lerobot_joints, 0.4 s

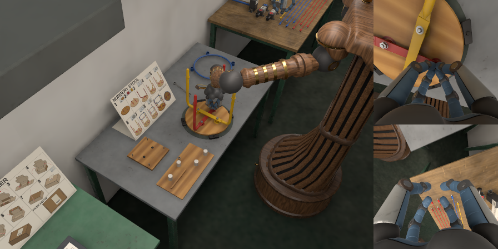R joints 83 87 -83 117 90 -98 98, 540 -487 388, 0 0 -100, 43 -90 0, 40, tips 0 -30 179, 30 0 179, 0 30 179, -29 0 178. L joints 49 85 -124 103 76 -58 -141, 611 276 61, 0 0 -100, 94 -35 0, 6, tips 0 13 179, 13 0 179, 1 -13 179, -11 0 178. Torso joints 378. Base. Camera -42 1617 1579, 35 -55 -75, -84 -54 1
{"right_j1.pos": 83.3, "right_j2.pos": 86.7, "right_j3.pos": -82.8, "right_j4.pos": 117.4, "right_j5.pos": 90.4, "right_j6.pos": -97.8, "right_j7.pos": 98.4, "right_grip.pos": 20, "right_thumb_x.pos": 0.0, "right_thumb_y.pos": -29.8, "right_thumb_z.pos": 178.6, "right_index_x.pos": 30.0, "right_index_y.pos": -0.2, "right_index_z.pos": 178.7, "right_middle_x.pos": -0.1, "right_middle_y.pos": 29.7, "right_middle_z.pos": 178.5, "right_ring_x.pos": -29.3, "right_ring_y.pos": -0.1, "right_ring_z.pos": 178.5, "left_j1.pos": 48.9, "left_j2.pos": 84.9, "left_j3.pos": -124.3, "left_j4.pos": 102.5, "left_j5.pos": 75.6, "left_j6.pos": -58.2, "left_j7.pos": -141.3, "left_grip.pos": 3, "left_thumb_x.pos": 0.0, "left_thumb_y.pos": 12.5, "left_thumb_z.pos": 179.3, "left_index_x.pos": 12.9, "left_index_y.pos": 0.2, "left_index_z.pos": 179.3, "left_middle_x.pos": 0.8, "left_middle_y.pos": -13.3, "left_middle_z.pos": 179.5, "left_ring_x.pos": -10.7, "left_ring_y.pos": 0.2, "left_ring_z.pos": 178.3, "t1.pos": 378.4, "forward.pos": 0.0, "left.pos": 0.0, "turn_left.pos": 0.0}

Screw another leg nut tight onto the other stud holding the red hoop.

{"right_j1.pos": 83.4, "right_j2.pos": 86.7, "right_j3.pos": -82.7, "right_j4.pos": 117.5, "right_j5.pos": 90.5, "right_j6.pos": -97.9, "right_j7.pos": 98.4, "right_grip.pos": 20, "right_thumb_x.pos": 0.0, "right_thumb_y.pos": -29.8, "right_thumb_z.pos": 178.6, "right_index_x.pos": 30.1, "right_index_y.pos": -0.2, "right_index_z.pos": 178.7, "right_middle_x.pos": -0.1, "right_middle_y.pos": 29.8, "right_middle_z.pos": 178.5, "right_ring_x.pos": -29.4, "right_ring_y.pos": -0.1, "right_ring_z.pos": 178.4, "left_j1.pos": 51.0, "left_j2.pos": 81.9, "left_j3.pos": -121.2, "left_j4.pos": 102.6, "left_j5.pos": 73.8, "left_j6.pos": -62.2, "left_j7.pos": -103.6, "left_grip.pos": 2, "left_thumb_x.pos": 0.0, "left_thumb_y.pos": 12.5, "left_thumb_z.pos": 179.4, "left_index_x.pos": 11.2, "left_index_y.pos": 0.6, "left_index_z.pos": 178.8, "left_middle_x.pos": -0.1, "left_middle_y.pos": -11.9, "left_middle_z.pos": 178.3, "left_ring_x.pos": -12.4, "left_ring_y.pos": -0.2, "left_ring_z.pos": 179.2, "t1.pos": 377.9, "forward.pos": 0.1, "left.pos": -0.1, "turn_left.pos": 0.0}
